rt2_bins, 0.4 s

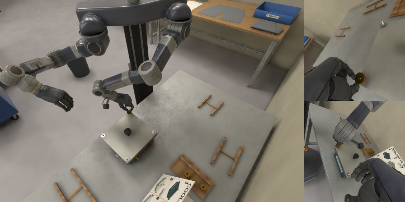R 266 -436 322, 0 -1 -100, 26 97 -1, 40, tips 15 19 124, 21 74 126, 4 74 125, -13 75 122, -28 76 109. L 224 -147 127, -2 1 -100, -7 -100 -1, 0, tips 15 -45 122, 15 -69 125, 6 -44 63, -10 -42 56, -22 -41 51. Base. Camera 855 -88 916, -64 10 -76, 22 97 -5

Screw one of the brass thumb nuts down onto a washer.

0 128 128 128 128 128 128 149 128 128 128 128 128 128 128 128 128 128 128 128 128 128 128 128 128 128 127 128 119 254 128 128 128 128 128 128 128 127 127 127 127 127 128 127 128 128 128 128
